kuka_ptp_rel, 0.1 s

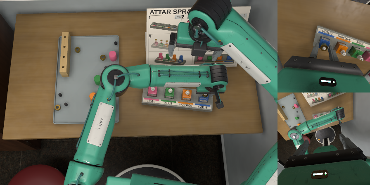R joints 143 15 -98 70 -42 112 -119, 490 -48 562, 0 1 -100, 0 -100 -1, 110. L joints 96 -7 -99 76 97 -82 -92, 544 -177 84, 1 0 -100, -12 99 0, 35. Torso joints 525. Base. Camera 101 60 1344, 32 3 -95, 11 -99 0

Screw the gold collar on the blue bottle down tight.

R: PTP_REL {A1 0.02, A2 -0.04, A3 0.01, A4 -0.08, A5 0.01, A6 0.05, A7 -0.02}
L: PTP_REL {A1 0.52, A2 -0.10, A3 -0.54, A4 -0.08, A5 0.72, A6 0.40, A7 11.82}
